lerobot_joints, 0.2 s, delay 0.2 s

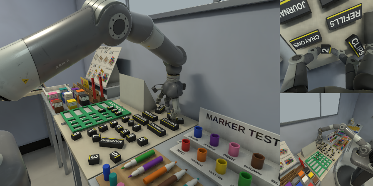R joints 11 57 22 61 -37 74 -71, 781 26 887, 4 7 -100, 51 86 8, 30, tips 0 -29 176, 30 120 161, 0 24 178, -30 121 160. Torso joints 728. Base. Camera 152 -437 1253, 64 70 -32, 73 -68 -3
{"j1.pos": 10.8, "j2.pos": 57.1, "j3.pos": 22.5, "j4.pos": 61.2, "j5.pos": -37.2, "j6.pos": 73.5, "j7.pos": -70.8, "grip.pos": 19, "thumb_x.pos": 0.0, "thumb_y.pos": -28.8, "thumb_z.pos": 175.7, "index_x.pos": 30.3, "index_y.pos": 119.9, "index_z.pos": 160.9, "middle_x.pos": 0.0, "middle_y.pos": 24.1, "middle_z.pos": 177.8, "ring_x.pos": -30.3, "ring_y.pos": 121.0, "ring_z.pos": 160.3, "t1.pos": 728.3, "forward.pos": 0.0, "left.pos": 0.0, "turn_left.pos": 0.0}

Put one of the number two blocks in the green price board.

{"j1.pos": 14.4, "j2.pos": 49.7, "j3.pos": 26.4, "j4.pos": 71.5, "j5.pos": -37.9, "j6.pos": 71.9, "j7.pos": -74.8, "grip.pos": 10, "thumb_x.pos": 0.0, "thumb_y.pos": -22.9, "thumb_z.pos": 173.8, "index_x.pos": 30.3, "index_y.pos": 106.8, "index_z.pos": 169.8, "middle_x.pos": 0.0, "middle_y.pos": 14.9, "middle_z.pos": 175.7, "ring_x.pos": -30.3, "ring_y.pos": 108.0, "ring_z.pos": 169.9, "t1.pos": 728.5, "forward.pos": -0.1, "left.pos": 0.0, "turn_left.pos": 0.0}
